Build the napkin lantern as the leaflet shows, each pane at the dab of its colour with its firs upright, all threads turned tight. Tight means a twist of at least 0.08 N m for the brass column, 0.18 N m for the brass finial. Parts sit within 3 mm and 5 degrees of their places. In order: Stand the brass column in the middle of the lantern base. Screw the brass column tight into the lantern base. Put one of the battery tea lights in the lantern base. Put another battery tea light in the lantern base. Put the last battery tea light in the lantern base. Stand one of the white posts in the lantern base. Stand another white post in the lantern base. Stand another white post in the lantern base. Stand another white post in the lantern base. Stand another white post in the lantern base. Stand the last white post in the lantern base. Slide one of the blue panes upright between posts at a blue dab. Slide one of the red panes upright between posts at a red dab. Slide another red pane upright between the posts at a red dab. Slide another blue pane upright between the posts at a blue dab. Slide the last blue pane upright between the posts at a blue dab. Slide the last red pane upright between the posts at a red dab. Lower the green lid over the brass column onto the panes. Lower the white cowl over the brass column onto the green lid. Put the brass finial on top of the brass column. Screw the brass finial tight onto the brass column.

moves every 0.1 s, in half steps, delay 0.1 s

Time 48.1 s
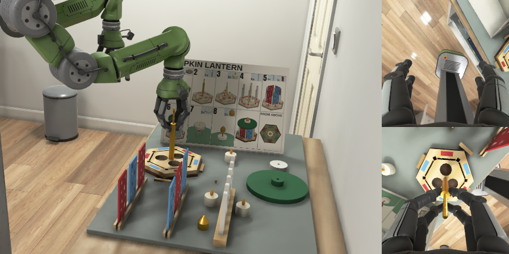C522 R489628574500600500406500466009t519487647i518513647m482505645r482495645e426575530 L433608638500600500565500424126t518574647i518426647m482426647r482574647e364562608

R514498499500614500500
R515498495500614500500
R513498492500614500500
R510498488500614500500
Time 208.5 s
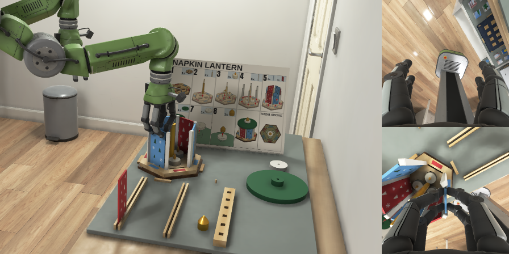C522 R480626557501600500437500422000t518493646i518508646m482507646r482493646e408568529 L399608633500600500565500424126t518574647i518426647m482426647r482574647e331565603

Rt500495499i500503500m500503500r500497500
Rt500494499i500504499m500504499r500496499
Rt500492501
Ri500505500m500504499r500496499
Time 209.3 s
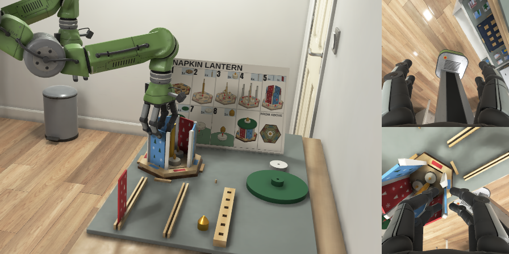C522 R480626557501600499437500422021t518480646i518518647m482517646r482483646e408568529 L399608633500600500565500424126t518574647i518426647m482426647r482574647e331565603

Ri500501500
Rm500501500r500499500
R498496500
R498484500
R498468498500502502500
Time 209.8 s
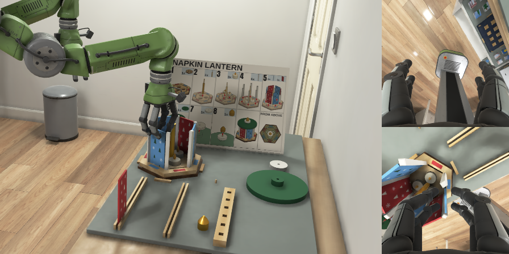C522 R480626558500600500437500422023t518480646i518519647m482519646r482481647e408568529 L399608633500600500565500424126t518574647i518426647m482426647r482574647e331565603

R494456487500508502500
R487454470500518500500
R478462445500528500500
R474472421500536500500
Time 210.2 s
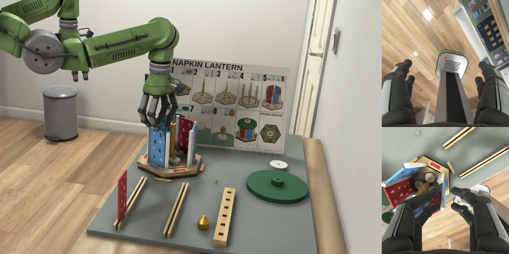C522 R478617553500600500430500429023t518480646i518519647m482519646r482481647e405566526 L399608633500600500565500424126t518574647i518426647m482426647r482574647e331565603

R470482402500544500500
R468492388500550500500
R468500378498552502500
R467504374498554502500
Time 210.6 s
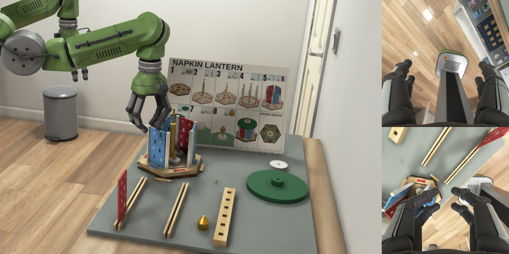C522 R472614531501600501410501456023t518480646i518519647m482519646r482481647e396566521 L399608632500600500565500424126t518574647i518426647m482426647r482574647e331565603

R468510376498554500500
R468518380498552500500
R474524389498548500500
R477528403498542500500
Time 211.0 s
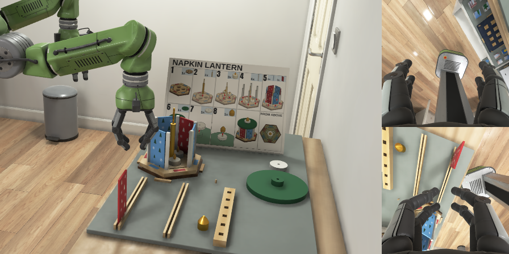C522 R466616508501600501401501489023t518480646i518519647m482519646r482481647e391567519 L399608632500600500565500424126t518574647i518426647m482426647r482574647e331565603

R484534422498534500500
R489536441498526500500
R494532468498516500500
R498524490498508500500
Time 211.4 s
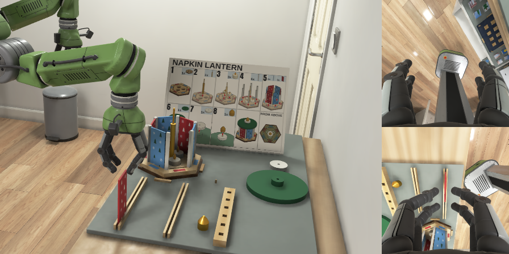C522 R463624490500600501401500517023t518480646i518519647m482519646r482481647e391571517 L399608632500600500565500424126t518574647i518426647m482426647r482574647e331565603

R498514500
hold
hold
hold
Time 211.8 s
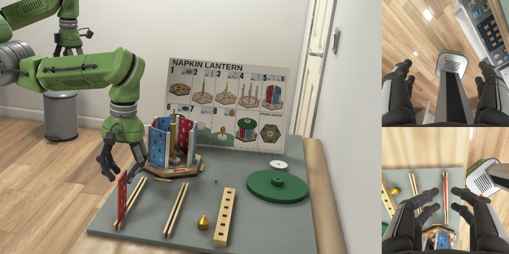C522 R463626490500600500402500519023t518480646i518519647m482519646r482481647e391572518 L399608632500600500565500424126t518574647i518426647m482426647r482574647e331565603

R498506502t500505500i500495500m500495500r500505500
R498512502
R500510500t500505500i500495500r500505500
Rt500505500i500494500m500495500r500505500
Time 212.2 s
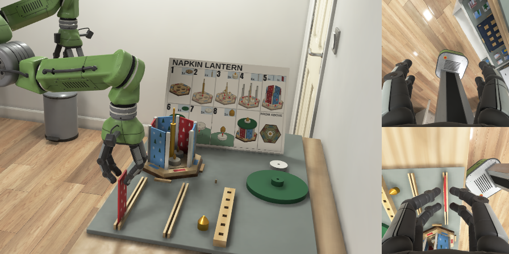C522 R463628490500600500402500519014t518485646i518515647m482515646r482485647e391572518 L399608632500600500565500424126t518574647i518426647m482426647r482574647e331565603

Rt500505500i500495500m500495500r500505500
Rt500505500i500494500m500495500r500505500
Rt500505500i500494500m500495500r500505500
Rt500505500i500494500m500495500r500505500
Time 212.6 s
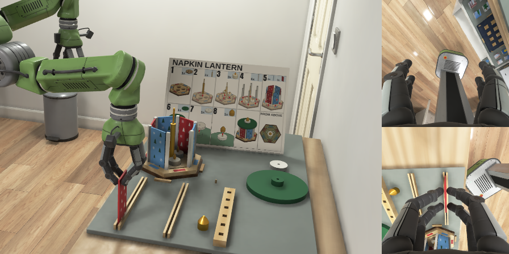C522 R463628490500600500402500519002t518491647i518509647m482510647r482490647e391572518 L399608632500600500565500424126t518574647i518426647m482426647r482574647e331565603

Rt500499500i500499500m500495500r500506500
Rt500503498i500494497m500496498r500505498
Rt500509496i500486493m500489494r500512494
Rt500514493i500480489m500482490r500518489
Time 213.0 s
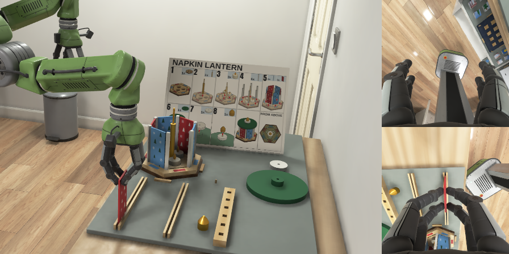C522 R463628490500600500402500519001t518491647i518508647m482508647r482492647e391572518 L399608632500600500565500424126t518574647i518426647m482426647r482574647e331565603

Rt500514493i500480489m500481490r500519489
R498496500r500518490
R498486500500498500500i500480490
R498474500
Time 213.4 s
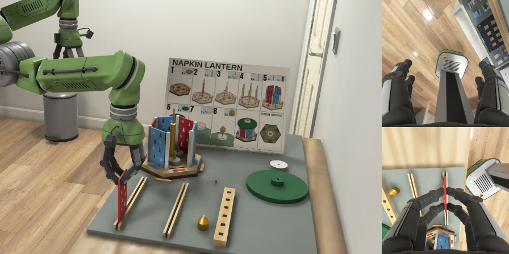C522 R463627490500600500402500518000t518493646i518507646m482508646r482493646e391572518 L399608632500600500565500424126t518574647i518426647m482426647r482574647e331565603

R498462502500504500500
R504456509500510500500
R515462528500518500500
R525472546500526500500
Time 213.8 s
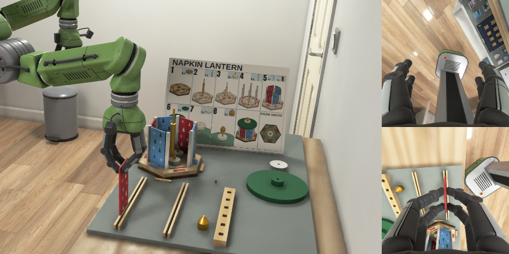C522 R464619493500600500403500525000t518493646i518507646m482508646r482493646e392570517 L399608632500600500565500424126t518574647i518426647m482426647r482574647e331565603

R534480563500534500500
R540488574500538500500
R546494585500540500500
R549496591502544500500
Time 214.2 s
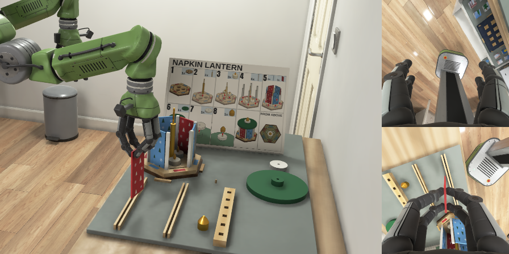C522 R471617506500600499412500547000t518493646i518507646m482508646r482493646e396570518 L399608632500600500565500424126t518574647i518426647m482426647r482574647e331565603

R551500592502546500500e547500514
R551504594502546500500
R551504594502544498500
R549506593502542498500
